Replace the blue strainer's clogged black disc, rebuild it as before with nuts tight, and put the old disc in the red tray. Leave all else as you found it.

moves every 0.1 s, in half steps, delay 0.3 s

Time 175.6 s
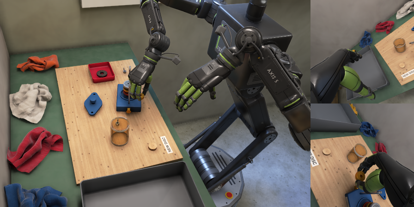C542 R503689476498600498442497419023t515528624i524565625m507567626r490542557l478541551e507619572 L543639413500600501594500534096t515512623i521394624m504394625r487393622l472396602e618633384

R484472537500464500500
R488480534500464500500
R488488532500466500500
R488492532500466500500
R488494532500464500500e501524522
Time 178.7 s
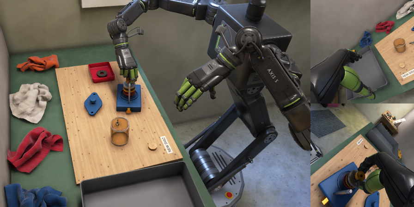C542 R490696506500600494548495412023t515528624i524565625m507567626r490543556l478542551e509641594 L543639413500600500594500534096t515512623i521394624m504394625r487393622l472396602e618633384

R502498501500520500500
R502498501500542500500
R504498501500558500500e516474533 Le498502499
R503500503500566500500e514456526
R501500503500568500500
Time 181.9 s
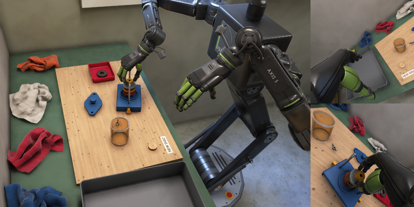C542 R490697505494600500411495454031t516524624i524570625m506571626r490540563l479540558e509640593 L543639413500600501594500534096t515512623i521394624m504394625r487393622l472396602e618633384

Rr500500502l500499501
R504500501
hold
R501500503
hold
R501498503
R504496495499500496500
R511496481499500491500
R517496476499500491500
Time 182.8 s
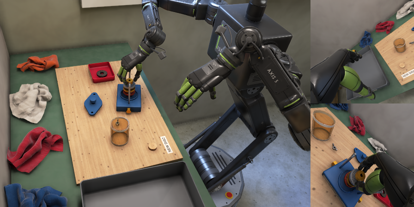C542 R490698505494600500411495454032t515523624i524570625m506571625r490540566l478539560e509640593 L543639413500600501594500534096t515512623i521394624m504394625r487393622l472396602e618633384

R527498484
R519498507
R497498533
R479498552m500498500
R474500561m499494499
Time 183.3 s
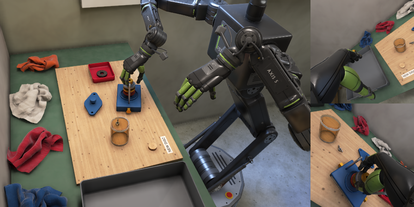C542 R495697501500600500411500454033t515523624i524570625m506571625r490540566l478539560e508640589 L543639412500600501594500534096t515512623i521394624m504394625r487393622l472396602e618633384

R474502537m499492499
R469502497i498493499
R478498460i498494499m500501500
R505498444i499499500m500501500e479498448
R533498455t501501500e483492458
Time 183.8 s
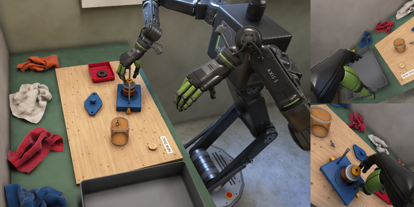C542 R488697510500600499411499454032t515523624i524571625m506569625r490540566l478539560e511641598 L543638413500600500594500533096t515512623i521394624m504394625r487393622l472396602e617633384

R551496478t506507500e492496476
R541498511
R507498539t501501500
R483498553
R474500561
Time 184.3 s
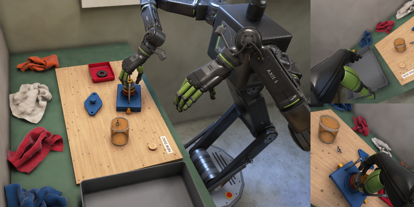C542 R494697501499600500411499454032t515524624i523570625m506571626r490540566l478539560e508640590 L543639412500600501594500534096t515512623i521394624m504394625r487393622l472396602e618634384

R471502538m499492498
R469502497i499493499m500497499
R480498461m501500500
R505498444i500499500m500501500e479496448
R533498455i500501500
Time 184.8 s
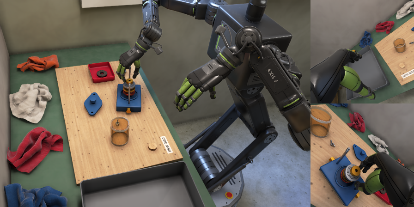C542 R487698510500600499411499454032t515523624i523570626m506569625r490540566l478539560e511640598 L543638413500600500594500533096t515512623i521394624m504394625r487393622l472396602e617634384

R551496478t505507500i500501500
R541498511
R508498537t501501500
R483498553
R474500561t500499500
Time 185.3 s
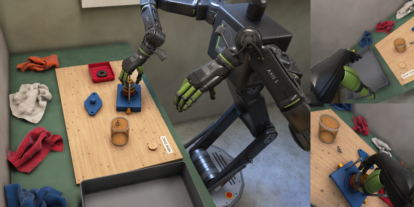C542 R494697501499600500411499454032t515524625i524570625m506571625r490540566l478539560e508640590 L543639412500600501594500534096t515512623i521394624m504394625r487393622l472396602e618633384

R471502538m499492499
R467502497i499493499m500497500e494494487
R480498461i499495499m500499500
R505496444i500499500m500501500
R533498457
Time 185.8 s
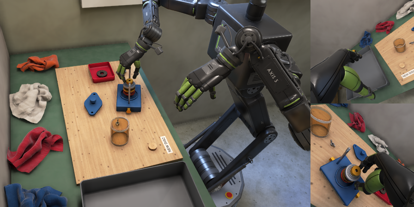C542 R488698510500600499411499454033t515523625i524572626m506570625r490540566l478539560e512641599 L543639413500600500594500534096t515512623i521394624m504394625r487393622l472396602e618633384

R552496479t505507499
R541498511
R508498537
R481500553
R474502561m499494499e522494557
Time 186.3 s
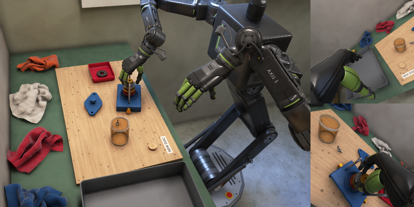C542 R494698501500600500411499454032t515523624i524570625m506570625r490540566l478539560e508641589 L543639412500600501594500534096t515512623i521394624m504394625r487393622l472396602e618633384

R473502539t500499500m500492498e512492530
R470500495i498493499m500497499
R481498459i499495499m501500500
R505498444i500499500m500501501
R531498456i500501500
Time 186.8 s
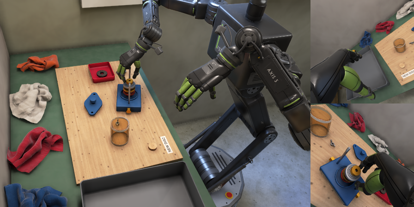C542 R488698509500600499411499454031t515523624i524571625m506569625r490540566l478539560e511640597 L543638413500600500594500533096t515512623i521394624m504394625r487393622l472396602e618633384

R550496480t505507500m500501500
R541498511
R508498537t501502500
R483498553e518490551
R474500561t500499500m498495499
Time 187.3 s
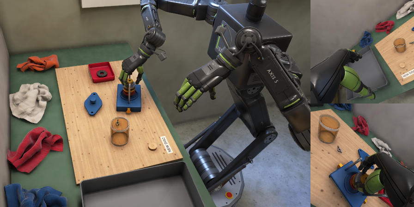C542 R494698501499600500411499454032t515523624i523570625m507571626r490540566l478539560e508641590 L543639412500600501594500534096t515512623i521394624m504394625r487393622l472396602e618633384

R471502538m498492498
R469502497i499493499
R480498461m500499500
R505498444i500499500m501501500
R531498456
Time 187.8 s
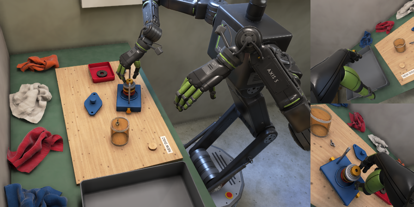C542 R488698510500600499411499454033t515523624i524572625m506570625r490540566l478539560e512640599 L543639413500600500594500534096t515512623i521394624m504394625r487393622l472396602e618633384

R551496478t505507500
R542498509
R510498538t500502500e511496534
R483498553e518490551
R474502561
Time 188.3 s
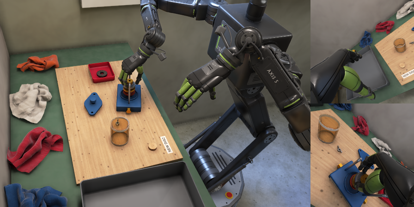C542 R494698501499600500411499454032t515523624i524570625m507571625r490540566l478539560e508641590 L543639412500600501594500534096t515512623i521394624m504394625r487393622l472396602e618633384

R471502538t500499500m498492499
R469502497
R480498461i499496499m500499500
R505498444i500499500m500501500
R531498456
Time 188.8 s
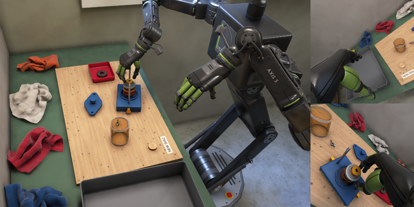C542 R488698510500600499411499454032t515524624i524572625m506570625r490540566l478539560e512640599 L543639413500600500594500534096t515512623i521394624m504394625r487393622l472396602e618633384

R551496478t505507499m500501500e492496476
R541498511t503505500
R510498538t501502500
R483498553
R474500561t499499500m499494499
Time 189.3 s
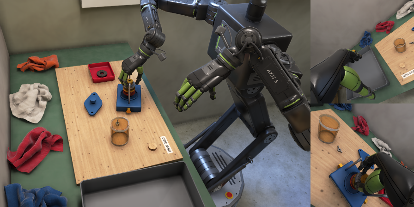C542 R494698501499600500411499454032t515523624i524570625m506571625r490540566l478539560e508640590 L543639412500600501594499534096t515512623i521394624m504394625r487393622l472396602e618633384

R471502538i499499500m499492498
R467502497i498493499
R480498461m501500500
R507498447i500499500m500501501e479498446
R523498460e485496458
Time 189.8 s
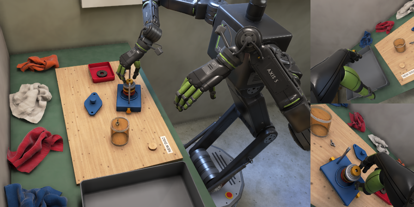C542 R487698509500600499411499454032t515523624i524571626m506569625r490540566l478539560e511640597 L543638413500600500594500533096t515512623i521394624m504394625r487393622l472396602e618633384

R526496486t506507500
R517496512t504508500
R503496527t501502500
R497498525
hold
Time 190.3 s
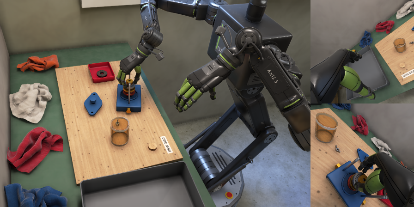C542 R491698502500600500411499454032t516524625i524570626m506570626r490540566l478539560e508640591 L543639412500600501594500534096t515512623i521394624m504394625r487393622l472396602e618633384

hold
hold
R507498488
R515498476
R524498481
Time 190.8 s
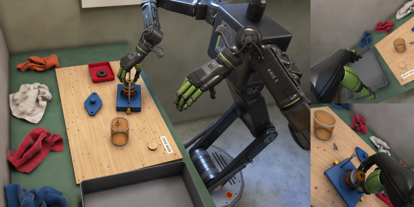C542 R490698505500600499411499454032t516524625i524570626m506570626r490540566l478539560e509640593 L543639413500600500594500534096t515512623i521394624m504394625r487393622l472396602e618633384

R525498494
R508498518
R487500542m500499499
R475500557e519492552
R474500554m499493498
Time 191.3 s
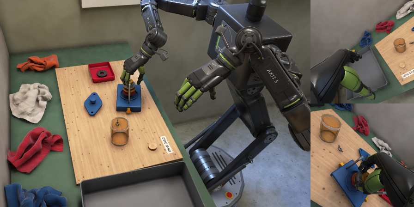C542 R494698502499600499411499454033t516524625i524570626m506573626r490540566l478539560e508641591 L543639412500600501594500534096t515512623i521394624m504394625r487393622l472396602e618633384

R470500519
R470502476i499494499m500499500
R493500450i500499500
R521498448
R543496464m500501500
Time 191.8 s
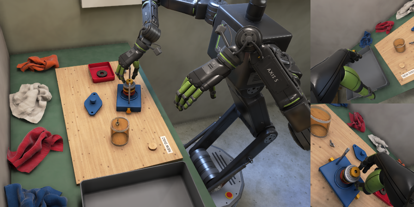C542 R486698508500600499411499454031t515524625i524570626m506569625r490540566l478539560e510640596 L543638413500600500594500533096t515512623i521394624m504394625r487393622l472396602e618633384

R550496492t506508499e497498486
R525498524t502503499e506492519
R494498547t500501500
R477498558
R474500554m499494499
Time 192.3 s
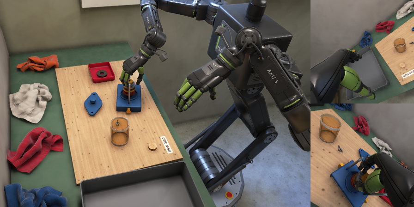C542 R494698501500600500411499454032t516524624i524570626m506571625r490540566l478539560e508641589 L543639412500600501594500534096t515512623i521394624m504394625r487393622l472396602e618633384

R470500519t499499500m500495499
R470500476i498494499m500499500
R491498450i499498499
R519498447
R545496465t505505500i500501500e488500468
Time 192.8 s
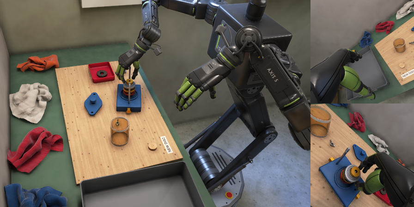C542 R487698508500600499411499454032t515523624i524570626m506570625r490540566l478539560e510640596 L543638413500600500594500533096t515512623i521394624m504394625r487393622l472396602e618633384

R551496493t507509500e497498486
R525498524t502504500e506494519
R492498546t500501500
R475500557t499499500
R474502554m499494499
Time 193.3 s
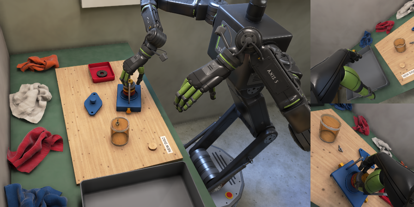C542 R494698502499600499411499454032t516524625i523570625m506573626r490540566l478539560e508640590 L543639412500600501594499534096t515512623i521394624m504394625r487393622l472396602e618633384

R472502519m500495499
R470500476i500494499m500499500
R491498450i500498500
R519498447m500501500
R545496465t505505500
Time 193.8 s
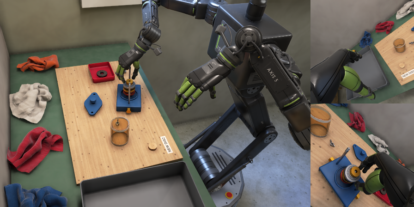C542 R487698508500600499411499454032t515523625i523571625m506569625r490540566l478539560e510640596 L543638413500600500594500533096t515512623i521394624m504394625r487393622l472396602e618633384

R551496493t507509499e497498486
R525498524t502503500e506494519
R492498546e515496542
R477500558t499499500i500501500e520494556
R474500554m499494499e520498545
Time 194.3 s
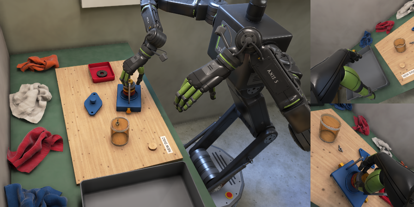C542 R494698502499600499411499454032t516524624i523570625m507573626r490540566l478539560e508640590 L543639412500600501594500534096t515512623i521394624m504394625r487393622l472396602e618633384

R470500519i499496499m500495499e504498512
R470500476i499494499m500499500
R493498450i500498500
R517498447
R525498471
